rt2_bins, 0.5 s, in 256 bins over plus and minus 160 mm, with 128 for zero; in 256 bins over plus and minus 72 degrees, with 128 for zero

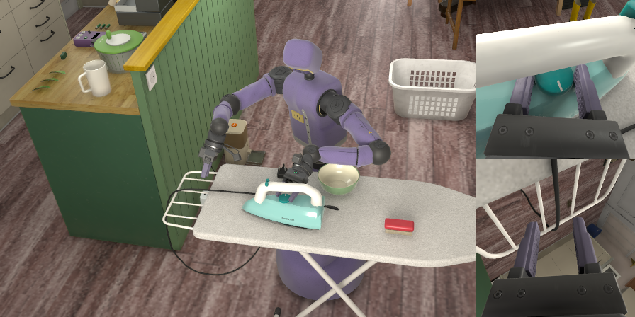R 555 -31 931, 58 12 -80, 61 58 53, 34. L 458 290 968, 91 23 -34, 24 -97 0, 40. Camera 1346 1321 2194, -45 -65 -61, -77 63 -9

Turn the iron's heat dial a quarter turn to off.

0 128 128 128 128 128 128 127 128 126 128 128 128 136 134
